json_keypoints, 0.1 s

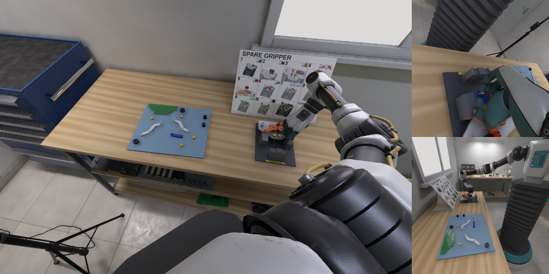R 259 -584 874, 4 7 -100, -11 99 6, 3, tips 19 34 106, 20 59 108, 6 45 62, -10 43 56, -22 42 51. Base. Head -31 53. Camera 59 -46 1493, 51 -31 -80, -52 -85 0
{"arm": {"points": [254.7, -592.2, 993.7, 260.3, -595.4, 873.3, 257.8, -573.0, 874.7], "thumb": [18.8, 34.1, 106.0], "index": [19.6, 58.6, 107.8], "middle": [6.2, 44.8, 62.4], "ring": [-9.9, 43.0, 55.8], "little": [-21.8, 42.3, 50.7]}, "base": [0.0, 0.0, 0.000], "head": [-0.548, 0.922]}

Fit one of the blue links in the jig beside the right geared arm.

{"arm": {"points": [253.8, -590.5, 990.4, 260.6, -592.9, 870.2, 257.8, -573.1, 871.3], "thumb": [19.9, 43.1, 101.0], "index": [20.5, 49.7, 103.1], "middle": [6.3, 44.8, 62.3], "ring": [-10.2, 42.4, 56.1], "little": [-21.5, 42.3, 50.6]}, "head": [-0.547, 0.922]}
